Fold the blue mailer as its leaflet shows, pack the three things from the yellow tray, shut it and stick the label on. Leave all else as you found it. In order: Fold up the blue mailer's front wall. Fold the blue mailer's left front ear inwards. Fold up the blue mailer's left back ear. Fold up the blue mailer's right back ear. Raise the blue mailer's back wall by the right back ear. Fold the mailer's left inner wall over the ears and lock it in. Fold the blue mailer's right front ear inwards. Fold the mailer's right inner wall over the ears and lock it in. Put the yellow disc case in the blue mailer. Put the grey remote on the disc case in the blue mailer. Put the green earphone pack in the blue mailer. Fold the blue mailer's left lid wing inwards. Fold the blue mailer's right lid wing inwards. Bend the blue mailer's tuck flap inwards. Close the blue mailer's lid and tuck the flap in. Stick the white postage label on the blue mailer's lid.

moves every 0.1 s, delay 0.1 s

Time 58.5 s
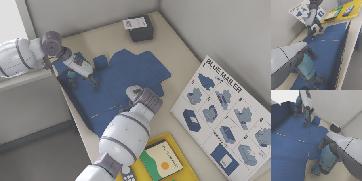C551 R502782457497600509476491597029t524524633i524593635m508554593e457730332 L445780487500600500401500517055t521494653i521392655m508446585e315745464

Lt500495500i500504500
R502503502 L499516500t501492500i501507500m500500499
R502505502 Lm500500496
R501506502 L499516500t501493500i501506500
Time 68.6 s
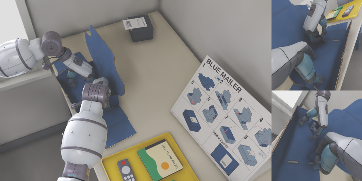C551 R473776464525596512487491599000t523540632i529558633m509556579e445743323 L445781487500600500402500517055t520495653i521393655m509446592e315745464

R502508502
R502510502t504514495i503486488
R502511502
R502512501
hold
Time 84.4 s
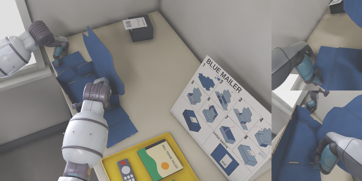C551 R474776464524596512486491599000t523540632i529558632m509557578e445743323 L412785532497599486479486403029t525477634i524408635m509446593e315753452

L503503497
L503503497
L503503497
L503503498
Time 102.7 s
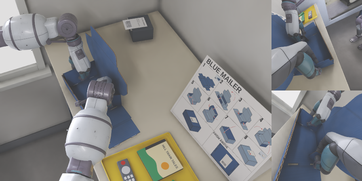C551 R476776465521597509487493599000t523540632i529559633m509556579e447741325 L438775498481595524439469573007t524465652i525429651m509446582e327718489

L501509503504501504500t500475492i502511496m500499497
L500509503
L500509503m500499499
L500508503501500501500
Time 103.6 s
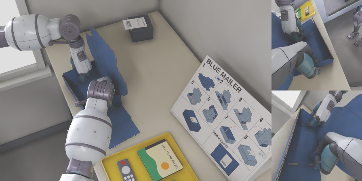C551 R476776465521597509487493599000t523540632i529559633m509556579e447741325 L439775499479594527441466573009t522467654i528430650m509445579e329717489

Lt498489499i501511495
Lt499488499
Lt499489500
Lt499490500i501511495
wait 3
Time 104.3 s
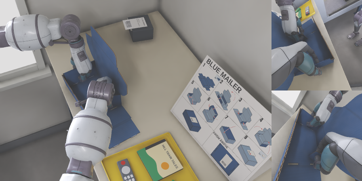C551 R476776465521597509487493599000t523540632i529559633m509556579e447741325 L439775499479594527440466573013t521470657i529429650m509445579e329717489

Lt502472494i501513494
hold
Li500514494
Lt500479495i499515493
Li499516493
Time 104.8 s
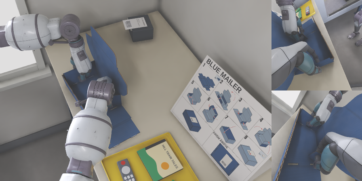C551 R476776465521597509487493599000t523540632i529559633m509556579e447741325 L438775500480594527440467573005t522462655i531428650m509445579e328717489

hold
hold
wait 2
Lt501475493i499513494
hold
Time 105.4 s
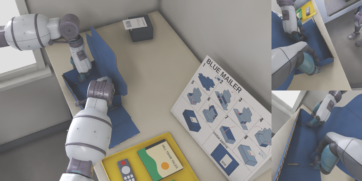C551 R476776465521597509487493599000t523540632i529559633m509556579e447741325 L439775500480594526440467573004t523461655i531429650m509445579e328717489

hold
Li498514494
hold
hold
hold
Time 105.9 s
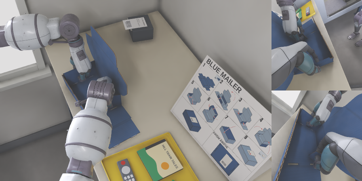C551 R476776465521597509487493599000t523540632i529559633m509556579e447741325 L438775500480594526440467573003t521459654i530428649m509445579e328717489

hold
hold
hold
L500506499
L500505500
L500503500
L500503500
L500502500
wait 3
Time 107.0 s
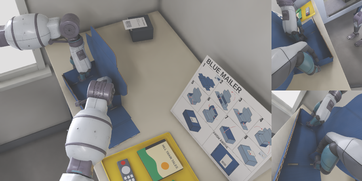C551 R476776465521597509487493599000t523540632i529559633m509556579e447741325 L438775500479594526440467573002t522458654i530426650m509445579e328717489

L500503500502500502500
L499503500500500501500
L499503501499501499500
L499503502497501498500
L499502502496501497500
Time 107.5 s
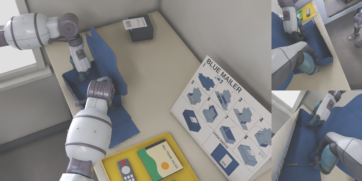C551 R476776465521597509487493599000t523540632i529559633m509556579e447741325 L438775501483596523440471575001t522457654i530427650m509445579e326717489

L499503502495501497500
L499503502496501497500t502479493i500515494
L499503502t502478493i500514494
L499504501499500500500t502477493
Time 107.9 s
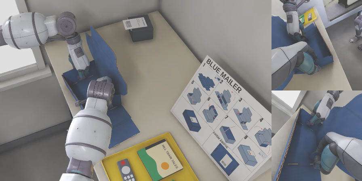C551 R475776465521597509487493599000t523540632i529558633m509556579e447741325 L438775501487598518439478577001t522457654i530427650m509444578e324718489

L499504501499500500500t501477492
hold
hold
L500504500t501483495i500511496
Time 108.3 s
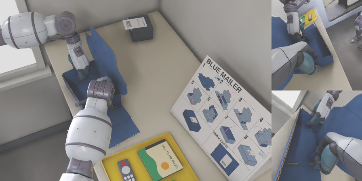C551 R475776465521597509487493599000t523540632i529558633m509556579e447741325 L438775501487598518439478577001t522457654i530427650m509444578e324718489

L500504500500500501500t500494499i500504499
L501504500501500502500t500501500i500499500m500500501
L501505500501500502500
L501507500502500502500
L501509500502500502500
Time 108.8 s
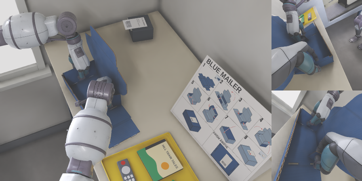C551 R475776465521597509487493599000t523540632i529558633m509556579e447741325 L438775501485597519440476576005t522460655i530425650m509444579e326718489

L501510500502500502500
L501511501t500496499
L500510501501499501500t500495499i500501500
L499509501t501494499
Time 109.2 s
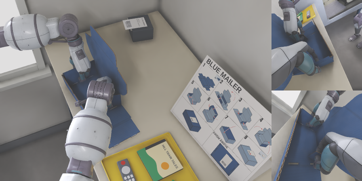C551 R475776465521597509487493599000t523540632i529558633m509556579e447741325 L438778500484596522440473575007t522462655i530425650m509443578e327718488

L499507501500500501500t501493499
L499507501500500501500t501492499m500501501
hold
Lt501491498
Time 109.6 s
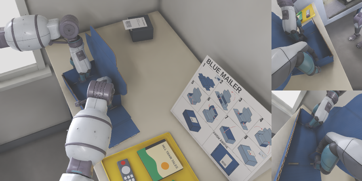C551 R475776465521597509487493599000t523540632i529558633m509556579e447741325 L438778501483596522440472575007t522461655i530426650m509443578e327719488

Lt501490498
Li500514494
hold
Li500512495
Li500506497m500502501
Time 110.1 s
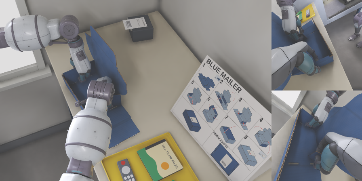C551 R475776465521597509487493599000t523540632i529558633m509556579e447741325 L438778500483596522441472575003t522461655i531431648m509443578e327719488

hold
Li500505498
L499504501
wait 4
L499503501
L499502501
L499501501
hold
L500500501
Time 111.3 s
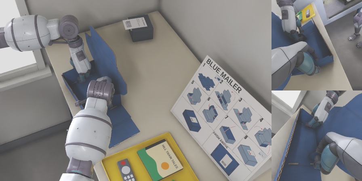C551 R475776465521597509487493599000t523540632i529558633m509556579e447741325 L438778501483596522441472575003t522461655i531431648m509443578e327719488

L500500501
hold
hold
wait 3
L500501499
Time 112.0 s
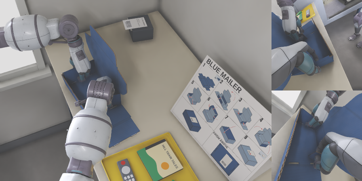C551 R475776465521597510486493599000t523540632i529558633m509556579e447741325 L438778501483596522440472575003t522461655i531431648m509444578e327718489

hold
L500501499
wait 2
Lt502478494i499513493
Lt503474492
Lt502474492
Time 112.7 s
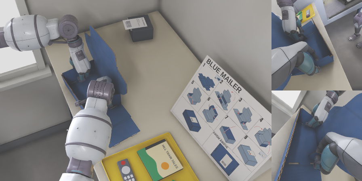C551 R475776465521597510486493599000t523540632i529558633m509556579e447741325 L438778501483596522440472575000t522459654i531434646m509443578e326719488

Lt502474492i499509496
Lt501474491i499508496
hold
Lt500474491
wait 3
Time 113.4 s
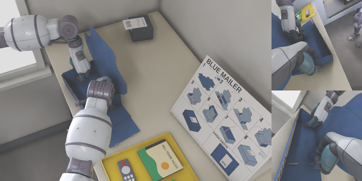C551 R475776465521597510486493599000t523540632i529558633m509556579e447741325 L438778501483596523441471575000t521458654i531434647m508443578e326718489

L501501499
L501503499
L501505499
L501507499
L500508499
L500509499
L500510500
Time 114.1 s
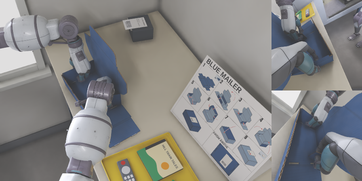C551 R475776465521597510486493599000t523540632i529558633m509556578e447741325 L438779501483596523441471575000t521458654i531435646m508443577e327719488

hold
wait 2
L500508500t499494499i499504498m500501501
Lt501500500i500500501m500500501
L500506500t501500500i500499500
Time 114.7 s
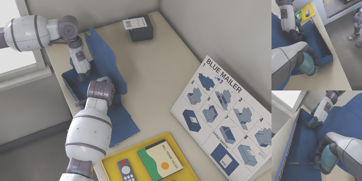C551 R475776465521597510486493599000t523540632i529558633m509557578e447741325 L438780500483596522441472575002t520461654i531435646m508443578e327719488

L499501501500499500500t501499500
L499495502i500499500
L499490502501499501500t500499499i500498501
L499482502501499501500t501501499i500494503m500501502
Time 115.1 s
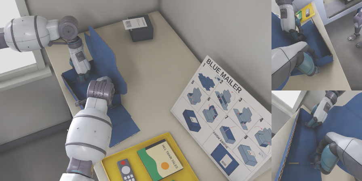C551 R475776465521597510486493599000t523540632i529558633m509556578e447741325 L437778501482596523440471575004t521462655i531433647m508442579e326719489

L499476502502499501500i500493503
L498469502502499502500t501500499i499496502m500501502
L497467502502500502500i499499500
L496470504502500502500
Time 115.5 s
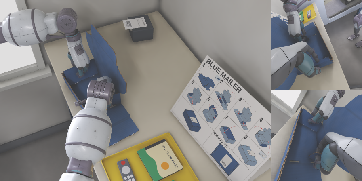C551 R475776465521597510486493599000t523540632i529558633m509557578e447741325 L436764502480595526440468573009t522463653i530424650m508444581e326714491

L495476506501500502500i500502499
L495485507501500502500i500503499
L495494506
L497502505
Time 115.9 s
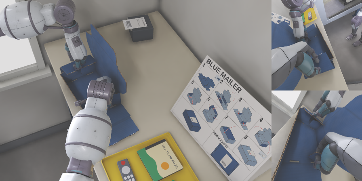C551 R475776465521597510486493599000t523540632i529558633m509557578e447741325 L434759504479594527440466573007t522463653i530427649m508444581e325711494

L498506504
L499507502t500500501
L500506501i501500500
hold
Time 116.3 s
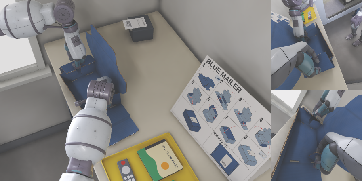C551 R475776465521597510486493599000t523540632i529558633m509557578e447741325 L434760505479594527440466573006t522463654i530429648m508444581e325711494

Li501498501
hold
L499504500
Li500497501
L499502501t500502500i500495502
L499498501t500508499i497481505m500501505
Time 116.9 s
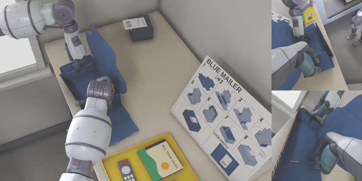C551 R475776465521597510486493599000t523540632i529558633m509557578e447741325 L434760505479594526440466573006t522463654i531429648m508444581e325711494

R501503500 L498493502500498500500t500514499i493469506m500502508
L498488502499494499500t500515499i491461504m500501509
R501504500 L497489502498489499500t500514500i491459500m500500506
R501505500 L496494500498485498500t500512500i490465495m500500504
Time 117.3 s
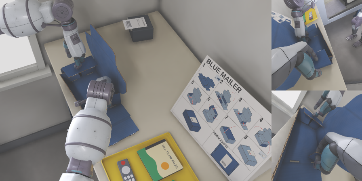C551 R475776465521597510486493599000t523540632i529558633m509557578e447741325 L433756506478594524436467570035t521477653i524397654m508446589e323711494

L495497499497482497500t500512500i492473493
R501505499 L494499499496481496500t500512500i495481494m500500502
L494498500496480496500t500512500i500495500m500500501e478503500
R501506500 L493499500496480497500t500511500i503508505
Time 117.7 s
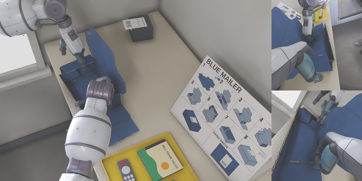C551 R475776465521597510486493599000t523540632i529558633m509557578e446741325 L431755505477596514419473553067t521491653i517362648m508446592e315713494

L494499499496480497500t500509500i504512506
L494500499496480496500i504511505
L494499499496480496500
L494499500496480496500i501504501
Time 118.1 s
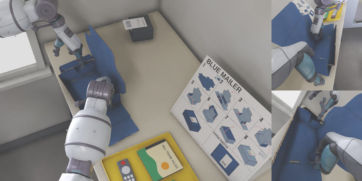C551 R475776465521597510486493599000t523540632i529558633m509557578e446741325 L428754503480598501405480526071t521502653i521375654m508446593e307715493

L493500500496480497500i500503500
L494499499496480496500i500503500
L494499499497480496500i500502500
L493499499496480497500i500502500
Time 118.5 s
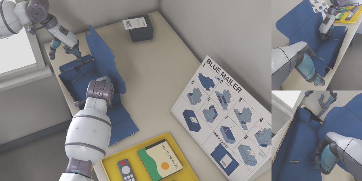C551 R475776465521597510486493599000t523540632i529558633m509557578e446741325 L426753503485599492401485502070t521502653i522379654m508446593e298717491

L493499499496480497500i500503500
L493499499496480496500
L494500499497481496500
L493500499496481497500
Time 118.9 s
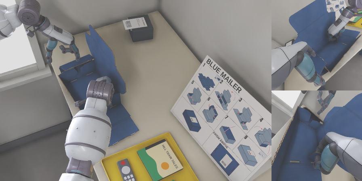C551 R475776465521597510486493599000t523540632i529558633m509557578e446741325 L423752502495598483405490471068t521502653i522382655m508446593e290719488

L493500498496480497500
L493499498496480497500
L494499498497481497500
L494499499497482497500
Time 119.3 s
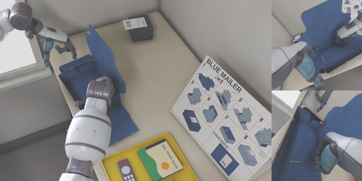C551 R475776465521597510486493599000t523540632i529558633m509557578e446741325 L420752501505597478416492447068t521502653i522382655m508446593e284722485

L495500499497484497500
L496501499498489498500
L498501500499494499500
hold
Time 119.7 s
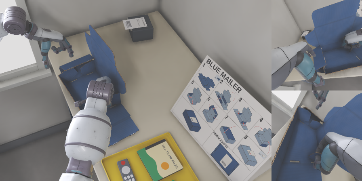C551 R475776465521597510486493599000t523540632i529558633m509557578e446741325 L419751500512596476426493433068t521502653i522382655m508446593e281725482

L501501500500499500500
L501501500
hold
hold
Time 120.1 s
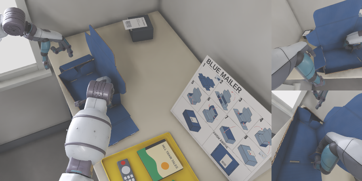C551 R475776465522597510486493599000t523540632i529558633m509557578e446741325 L419751500512596477426493433068t521502653i522382655m508446593e281725481

hold
Li500499500m500500501
Lt500503500i502496500m499499514
Lt500507500i505492500m498486539
Lt500510499i507491499m498451556
Lt500508498i506493499m498434546
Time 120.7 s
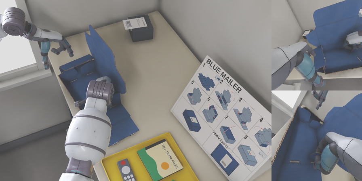C551 R475776465522597510486493599000t523540632i529558633m509557578e446741325 L419751500512596477426493433079t521508653i525375654m507441620e281725481

Lm499446522
Lm500471503
Lt500501500m500484500
Lm500490500
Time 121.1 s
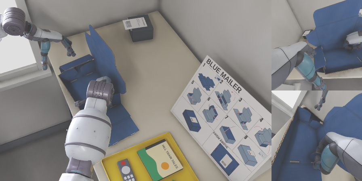C551 R475776465522597510486493599000t523540632i529558633m509557578e446741325 L419751500512596477426493433119t521513652i530370654m506378654e281725481

hold
Le503505496
Le508516488
Le512525480
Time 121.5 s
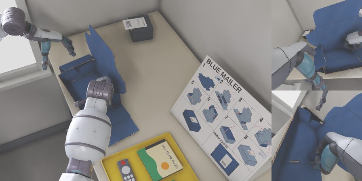C551 R475776465522597510486493599000t523540632i529558633m509557578e446741325 L419751500512596477426493433119t521514652i530370654m506370655e282728479

Le515529476
Le518528475
Le519527474
L501501501e520526474
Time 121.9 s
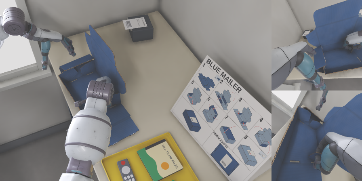C551 R475776465521597510486493599000t523540632i529558633m509557578e446741325 L419751500513596476426493433119t521514652i530370654m506370655e289739469

Le522524474
Le523523473
Le524522473
Le526520473
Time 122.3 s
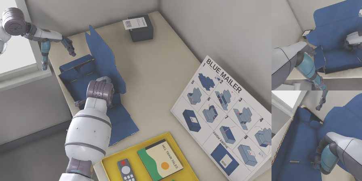C551 R475776465522597510486493599000t523540632i529558633m509557578e446741325 L419751500513596476426493433119t521514652i530370654m506370655e297749458

Le527519472
L501500501e524514476
Le514508486
hold
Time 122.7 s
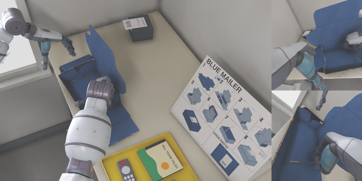C551 R475776465521597510486493599000t523540632i529558633m509557578e446741325 L419751500513596476426493433119t521514652i530370654m506370655e306755449

hold
hold
hold
L500502500500498500500t500499501i500501501m500502500
